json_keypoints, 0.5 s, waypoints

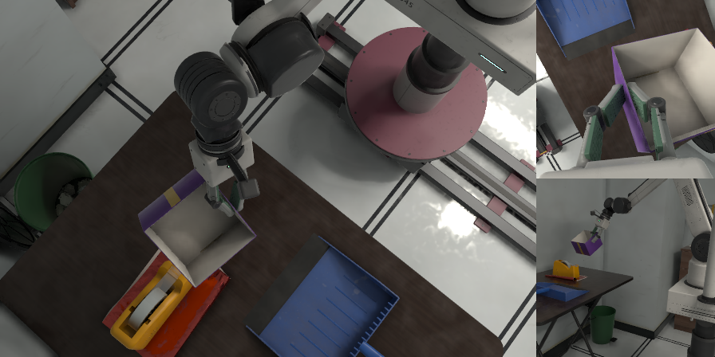R 746 -99 1044, 32 33 -89, 93 -27 24, 3. Camera 805 35 1877, -16 -14 -98, -64 77 -1
{"arm": {"points": [707.3, -138.6, 1150.6, 735.5, -96.1, 1041.4, 756.9, -102.2, 1046.9]}}

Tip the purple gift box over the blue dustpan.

{"arm": {"points": [692.3, 18.6, 1145.1, 714.3, 15.8, 1026.7, 733.5, 14.8, 1032.0]}}
